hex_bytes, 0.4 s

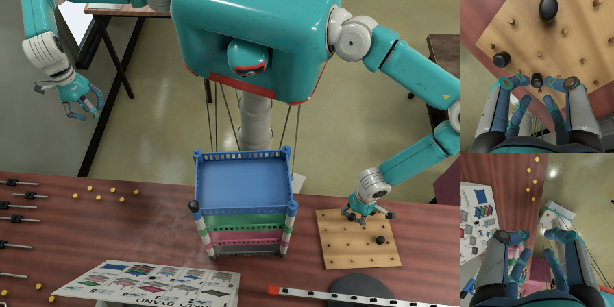R -433 754 626, 14 99 -7, 69 -5 73, 35, tips 0 -24 123, 24 0 123, 0 24 123, -24 0 123. L 349 1106 452, 0 100 0, 10 0 -100, 34, tips 0 24 123, 24 0 123, 0 -24 123, -24 0 123. Base. Camera 1168, -5 85 53, 100 6 0

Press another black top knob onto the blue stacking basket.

800800800800800800BA28008008008008008008008008008008008007FF8028377F9801808B9C800800800800800800800800800800800800800800800
